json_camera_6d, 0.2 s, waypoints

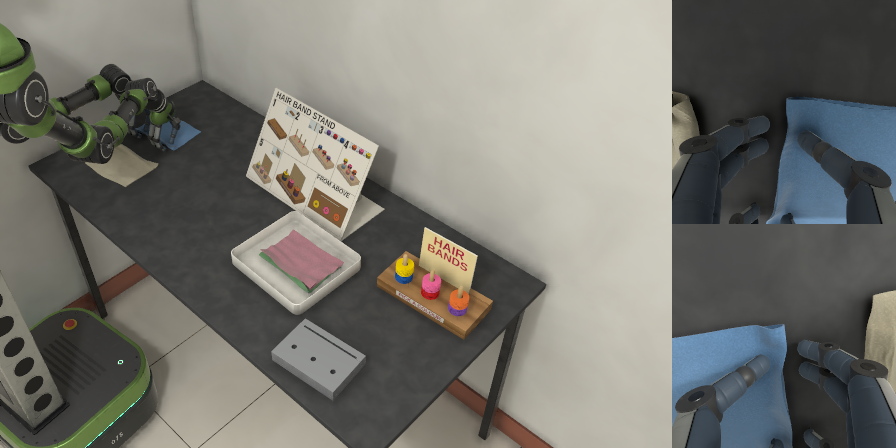R -567 -271 2348, -5 77 64, -60 49 -64, 26, tips 0 -22 145, 12 21 147, -12 22 147. L -665 -320 2400, -4 77 63, 54 -51 66, 27, tips 0 22 145, 12 -22 147, -12 -22 147. Base. Camera 2214, 0 -73 -69
{"right": {"position": [-0.567, -0.271, 2.348], "rotation": [0.800, 0.412, -0.435, -0.597, 0.487, -0.637], "gripper": 0.026, "thumb": [0.000, -0.022, 0.145], "index": [0.012, 0.021, 0.147], "middle": [-0.012, 0.022, 0.147]}, "left": {"position": [-0.665, -0.320, 2.400], "rotation": [-0.838, -0.369, 0.401, 0.544, -0.514, 0.663], "gripper": 0.027, "thumb": [0.000, 0.022, 0.145], "index": [0.012, -0.022, 0.147], "middle": [-0.012, -0.022, 0.147]}, "base": [0.000, 0.000, 0.000]}

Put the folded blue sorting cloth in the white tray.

{"right": {"position": [-0.565, -0.271, 2.350], "rotation": [0.801, 0.412, -0.436, -0.597, 0.484, -0.640], "gripper": 0.028, "thumb": [0.000, -0.023, 0.146], "index": [0.012, 0.021, 0.147], "middle": [-0.012, 0.022, 0.147]}, "left": {"position": [-0.662, -0.320, 2.403], "rotation": [-0.838, -0.370, 0.401, 0.544, -0.509, 0.667], "gripper": 0.029, "thumb": [0.000, 0.024, 0.146], "index": [0.012, -0.022, 0.147], "middle": [-0.012, -0.022, 0.147]}, "base": [0.000, 0.000, 0.000]}
